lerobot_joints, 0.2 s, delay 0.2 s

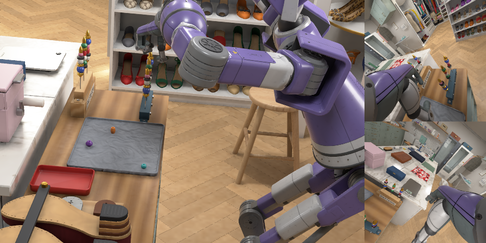R joints 149 59 -68 88 -96 103 -152, 517 -324 420, 0 0 -100, 100 0 0, 96, tips 15 -12 123, 21 106 124, 4 106 125, -13 107 122. L joints 135 37 -85 116 81 -66 40, 488 -2 227, 2 -2 -100, -73 68 -3, 28, tips 16 -17 107, 16 -77 107, 6 -43 74, -10 -40 65. Torso joints 350. Base. Camera 343 1640 879, 2 -89 -46, -99 -7 9
{"right_j1.pos": 149.1, "right_j2.pos": 58.5, "right_j3.pos": -68.3, "right_j4.pos": 88.0, "right_j5.pos": -95.7, "right_j6.pos": 103.0, "right_j7.pos": -152.1, "right_grip.pos": 100, "right_thumb_x.pos": 14.9, "right_thumb_y.pos": -12.0, "right_thumb_z.pos": 123.1, "right_index_x.pos": 21.1, "right_index_y.pos": 105.6, "right_index_z.pos": 124.2, "right_middle_x.pos": 3.9, "right_middle_y.pos": 106.3, "right_middle_z.pos": 125.3, "right_ring_x.pos": -12.5, "right_ring_y.pos": 106.7, "right_ring_z.pos": 121.6, "left_j1.pos": 135.3, "left_j2.pos": 37.3, "left_j3.pos": -85.1, "left_j4.pos": 115.6, "left_j5.pos": 81.0, "left_j6.pos": -66.3, "left_j7.pos": 40.4, "left_grip.pos": 30, "left_thumb_x.pos": 15.5, "left_thumb_y.pos": -16.7, "left_thumb_z.pos": 106.7, "left_index_x.pos": 16.2, "left_index_y.pos": -77.1, "left_index_z.pos": 107.4, "left_middle_x.pos": 6.4, "left_middle_y.pos": -43.2, "left_middle_z.pos": 73.9, "left_ring_x.pos": -9.8, "left_ring_y.pos": -40.3, "left_ring_z.pos": 65.4, "t1.pos": 349.9, "forward.pos": 0.0, "left.pos": 0.0, "turn_left.pos": 0.0}

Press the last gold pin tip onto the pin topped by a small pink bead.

{"right_j1.pos": 149.2, "right_j2.pos": 58.5, "right_j3.pos": -68.3, "right_j4.pos": 87.9, "right_j5.pos": -95.8, "right_j6.pos": 103.1, "right_j7.pos": -152.2, "right_grip.pos": 100, "right_thumb_x.pos": 14.9, "right_thumb_y.pos": -12.0, "right_thumb_z.pos": 123.1, "right_index_x.pos": 21.1, "right_index_y.pos": 105.6, "right_index_z.pos": 124.3, "right_middle_x.pos": 3.9, "right_middle_y.pos": 106.3, "right_middle_z.pos": 125.3, "right_ring_x.pos": -12.6, "right_ring_y.pos": 106.7, "right_ring_z.pos": 121.6, "left_j1.pos": 136.8, "left_j2.pos": 45.8, "left_j3.pos": -83.9, "left_j4.pos": 119.7, "left_j5.pos": 85.8, "left_j6.pos": -67.1, "left_j7.pos": 35.6, "left_grip.pos": 30, "left_thumb_x.pos": 15.4, "left_thumb_y.pos": -16.5, "left_thumb_z.pos": 106.6, "left_index_x.pos": 16.2, "left_index_y.pos": -77.2, "left_index_z.pos": 107.3, "left_middle_x.pos": 6.5, "left_middle_y.pos": -43.1, "left_middle_z.pos": 74.1, "left_ring_x.pos": -9.8, "left_ring_y.pos": -40.4, "left_ring_z.pos": 66.3, "t1.pos": 349.4, "forward.pos": 0.0, "left.pos": 0.2, "turn_left.pos": 0.0}
